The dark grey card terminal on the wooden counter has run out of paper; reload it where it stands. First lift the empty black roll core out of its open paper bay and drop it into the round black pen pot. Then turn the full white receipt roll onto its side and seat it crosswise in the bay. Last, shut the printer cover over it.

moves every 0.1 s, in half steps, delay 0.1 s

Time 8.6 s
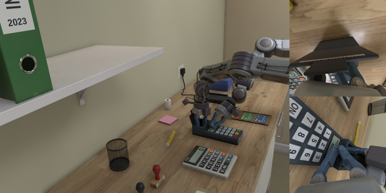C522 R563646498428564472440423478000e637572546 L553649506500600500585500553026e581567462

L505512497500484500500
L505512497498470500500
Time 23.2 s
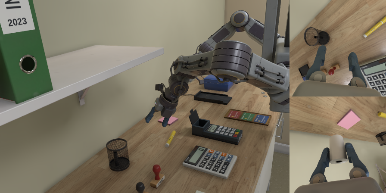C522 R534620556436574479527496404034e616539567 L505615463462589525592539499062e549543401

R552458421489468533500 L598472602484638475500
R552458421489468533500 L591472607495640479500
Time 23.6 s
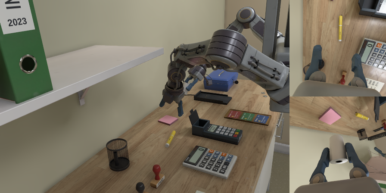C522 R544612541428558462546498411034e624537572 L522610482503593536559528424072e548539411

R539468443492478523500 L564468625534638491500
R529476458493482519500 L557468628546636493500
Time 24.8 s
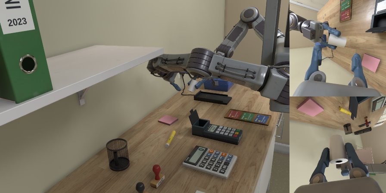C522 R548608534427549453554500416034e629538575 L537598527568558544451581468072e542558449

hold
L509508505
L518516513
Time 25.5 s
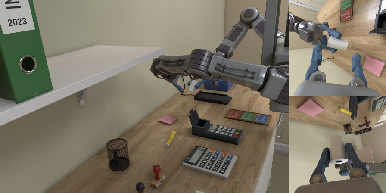C522 R548608534427549453554500416034e629538575 L544604531568558544451581469072e542560451

L528524518
L520518513
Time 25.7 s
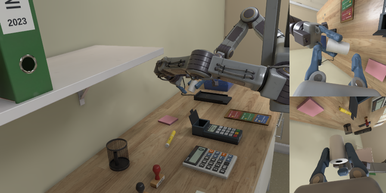C522 R548608534427549453554500416034e629538575 L546606532568558544451581469072e542560452

hold
hold
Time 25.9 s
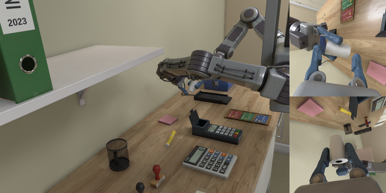C522 R548608534427549453554500416034e629538575 L548607534568558544451581469072e542561452

hold
L500500500500500500477
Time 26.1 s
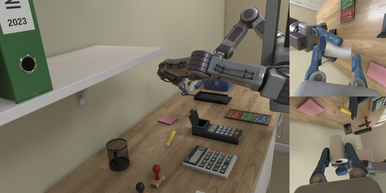C522 R548608534427549453554500416034e629538575 L548607534568558544451581469072e542561452

hold
hold
hold
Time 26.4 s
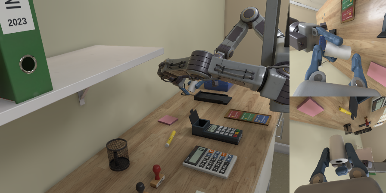C522 R548608534427549453554500416034e629538575 L548607534568558544451581469062e542561452

hold
hold
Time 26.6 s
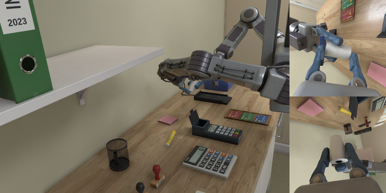C522 R548609534427549453554500416034e629538575 L548607534568558544451581469056e542561452

hold
hold
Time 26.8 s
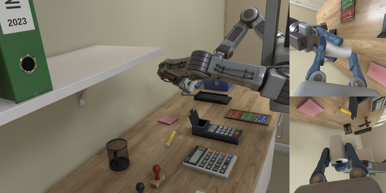C522 R548609534427549453554500416034e629538575 L548607534568558544451581469056e542561452

hold
L500500500500500500490
hold
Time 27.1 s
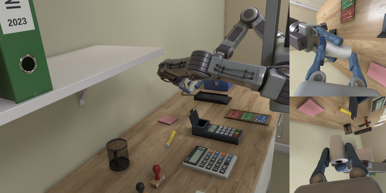C522 R548609534427549453554500416034e629538575 L548607534568558544451581469055e542561452

hold
hold
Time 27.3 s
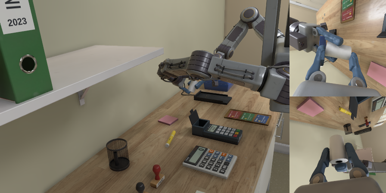C522 R548609534427549453554500416034e629538575 L548607534568558544451581469055e542561452

hold
R500500500500500500516
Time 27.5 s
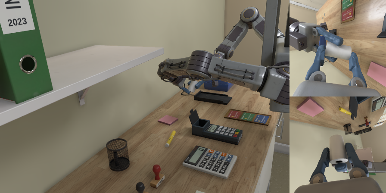C522 R548609534427549453554500416034e629538575 L548607534568558544451581469055e542561452

hold
hold
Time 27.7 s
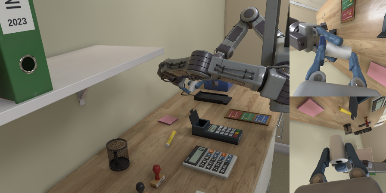C522 R548608534427549453554500416040e629538575 L548607534568558544451581469055e542561452

hold
hold
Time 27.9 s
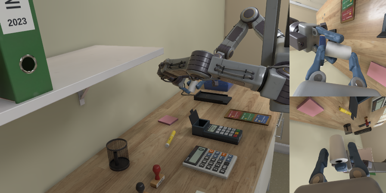C522 R548608534427549453554500416050e629538575 L548607534568558544451581469055e542561452

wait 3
R502498502
R506496503
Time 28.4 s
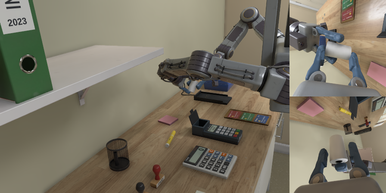C522 R548608534427549453554500416050e629538575 L548607534568558544451581469055e542561452

R517490511
R531480521
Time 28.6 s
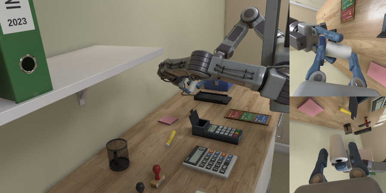C522 R550607535427549453554500416050e630538575 L548607534568558544451581469055e542561452

R544476527496502497500 L505506491495498503500
R555478526491504491500e575492515 L516514476486492512500
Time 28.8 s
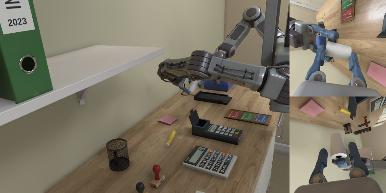C522 R554605538427549453554499416050e635537576 L548608533567559544450580467055e542560452

R554496514477512478460e560500515 L530528452472484524500
R549520495459520461460 L544544424458476540500
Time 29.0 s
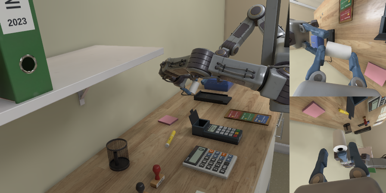C522 R557605539428550452552494415050e641536577 L550609531563565543448576461055e542556449

R542546478443528447460 L556558399446470550500e540388462
R536566465433532435460 L563564380438466559500e556390480
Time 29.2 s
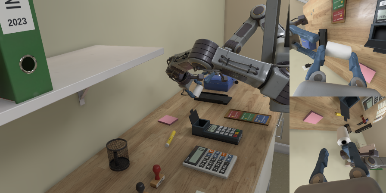C522 R561608537431552450543474414040e642538578 L554614523550578538443562447055e545546446

R533576456428536430460 L566566372434466561500
R531580454426538428500 L564562374434466561500
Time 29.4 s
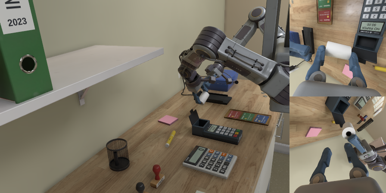C522 R564616533438555444522443421018e639541580 L561621510527594523440535428055e550538445

R531580454426538428500 L553554389443470554500
R531576456428536430500 L541540413455476544500
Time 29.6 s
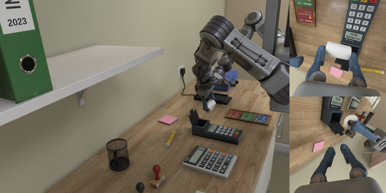C522 R567622529442554439500425434000e635546582 L566626501510599509443514419055e556532448

R526566461437532438500 L527526443471484530500
R521550471451524452500 L515512470483492516500
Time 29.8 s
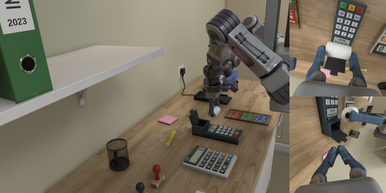C522 R569627526445552435485417446000e632552583 L567627497503600503445504416055e561530452

R513532482468516469500
hold
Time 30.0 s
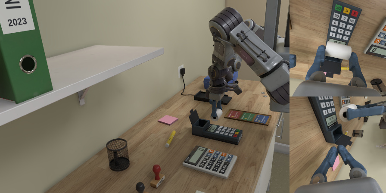C522 R570630524447551432473414457000e631555584 L568628495500600500446500416055e562530453

R503506496493504493500
hold
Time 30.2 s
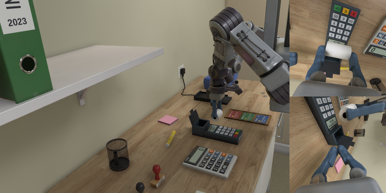C522 R570631524447550431470414460000e631556585 L568628495500600500446500416055e562530453

hold
hold
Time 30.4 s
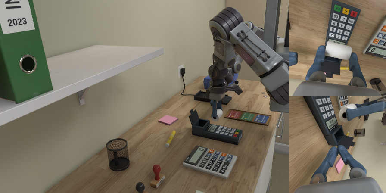C522 R570631524447550431469413460000e630556585 L568628495500600500446500416055e562530453

L484504512
L464510523
L437518539
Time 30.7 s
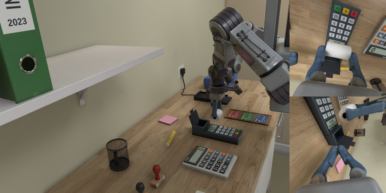C522 R570631524447550431469414460000e630556585 L567628496500600500446500416055e562531454

L424526547
L429534544
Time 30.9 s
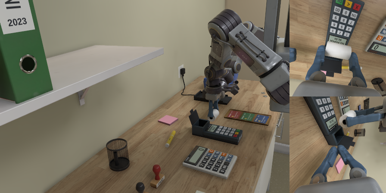C522 R570631524447550431469414460000e630556585 L562630500501600499446500416055e561533457

L444538534
L467538519
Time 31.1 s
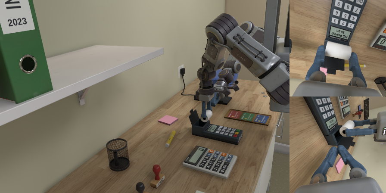C522 R570631524447550431469414460000e630556585 L555634504501600499446500416055e559537460

L484538510
L493536503
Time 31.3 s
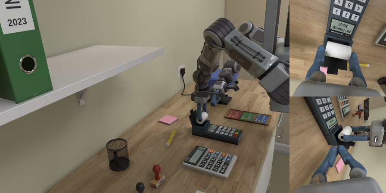C522 R570631524447550431469414460000e630556585 L553637505500600500446500416055e559540462

L498536502
L500530500
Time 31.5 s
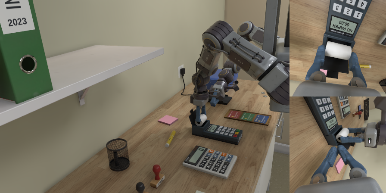C522 R570631524447550431469414460000e630556585 L553639505500600500446500416055e558542463

L500524500
hold
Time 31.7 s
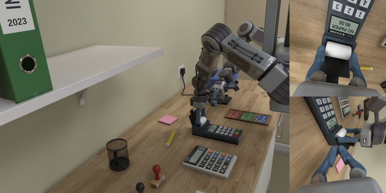C522 R570631524447550431469414460000e630556585 L553642505500600500446500416055e557543464

L500506500
hold
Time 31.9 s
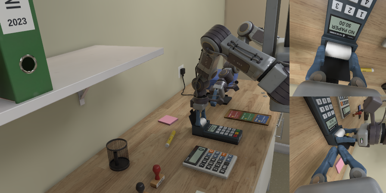C522 R570631524447550431469414460000e630556585 L553643505500600500446500416055e557544464

hold
L500500500500500500510
L500500500500500500507
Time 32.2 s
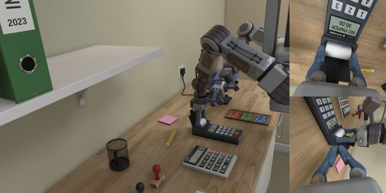C522 R570631524447550431469414460000e630556585 L553643505500600500446500416055e557544464

hold
hold
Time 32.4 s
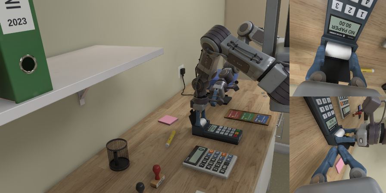C522 R570631524447550431469414460000e630556585 L553643505500600500446500416058e557544464

R500500498
R500506486
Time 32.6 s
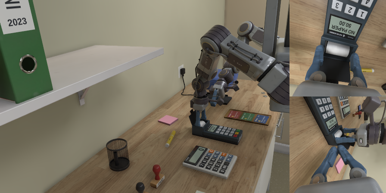C522 R570631524447550431469414460000e630556585 L553643505500600500446500416062e557544464

R501512470 L500498500
R500520445 L500490500
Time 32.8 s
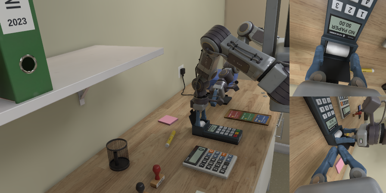C522 R570632522447550431469414460000e629557584 L553643505500600500446500416062e557544464

R501526427 L500478500
R500528417 L498458502
